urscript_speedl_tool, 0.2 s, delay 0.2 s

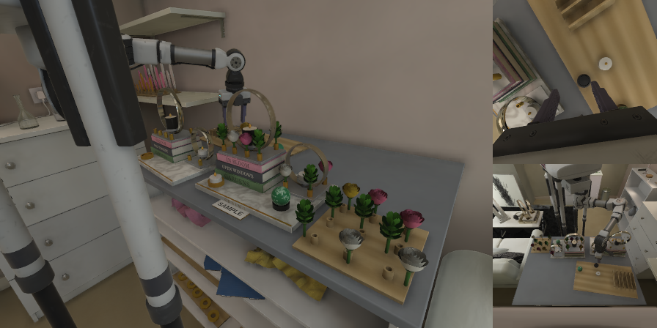R -63 215 948, -10 97 20, 92 2 38, 60. Base. Camera 351, -3 39 92, 100 7 0

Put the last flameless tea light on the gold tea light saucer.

speedl(in_tool([-0.016, 0.152, 0.100, 0.07, 0.03, -0.32]), a=5)
rq_move(115)
set_base([0.000, 0.000, 0.00])
